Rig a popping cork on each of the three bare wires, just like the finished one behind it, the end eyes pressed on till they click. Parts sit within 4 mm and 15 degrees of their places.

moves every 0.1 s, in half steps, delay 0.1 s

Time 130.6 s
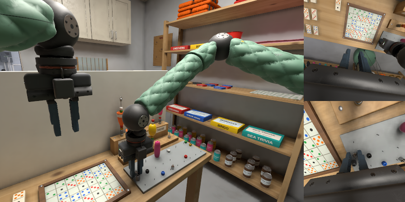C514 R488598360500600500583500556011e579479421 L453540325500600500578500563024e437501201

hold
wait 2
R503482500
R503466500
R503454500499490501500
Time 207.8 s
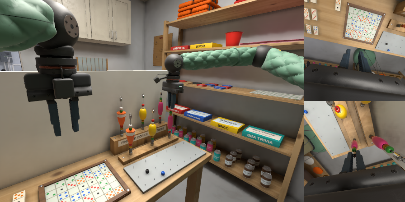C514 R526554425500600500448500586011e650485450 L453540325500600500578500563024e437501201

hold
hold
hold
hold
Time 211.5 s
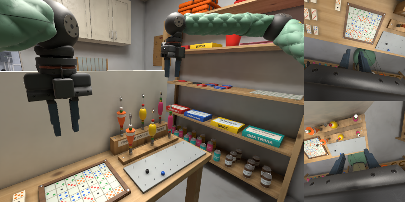C514 R523514417500600500577500563055e649454435 L453540325500600500578500563024e437501201

hold
hold
hold
hold
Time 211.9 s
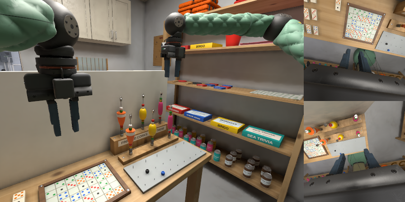C514 R523514417500600500577500563055e649454435 L453540325500600500578500563024e437501201

hold
hold
hold
hold
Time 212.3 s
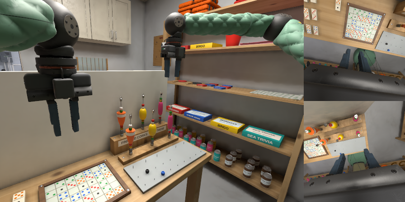C514 R523514417500600500577500563055e649454435 L453540325500600500578500563024e437501201

done
